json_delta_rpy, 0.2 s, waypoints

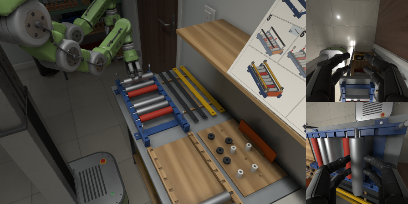R 441 85 96, -1 -40 -91, 1 91 -40, 25, tips 18 -20 145, 18 21 145, -18 21 145, -18 -20 145. L 443 422 170, 0 0 -100, 100 0 0, 33, tips 18 25 147, 18 -25 147, -18 -25 147, -18 25 147. Base. Camera 190 -835 799, 25 69 -68, 92 -39 -5

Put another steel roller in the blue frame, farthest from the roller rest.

{"right": {"position": {"x": 0.6, "y": 32.6, "z": -14.1}, "rotation": {"roll": 0.8, "pitch": -0.2, "yaw": 0.1}, "grip": 0.08, "thumb": {"thumb_x": 0.0, "thumb_y": 21.1, "thumb_z": -8.7}, "index": {"index_x": 0.0, "index_y": -29.9, "index_z": -14.3}, "middle": {"middle_x": 0.0, "middle_y": -32.2, "middle_z": -15.8}, "ring": {"ring_x": 0.0, "ring_y": 31.1, "ring_z": -15.0}}, "left": {"position": {"x": -0.2, "y": 0.0, "z": -0.1}, "index": {"index_x": 0.0, "index_y": 0.3, "index_z": 0.1}, "middle": {"middle_x": 0.0, "middle_y": 0.3, "middle_z": 0.1}, "ring": {"ring_x": 0.0, "ring_y": -0.3, "ring_z": 0.1}}}
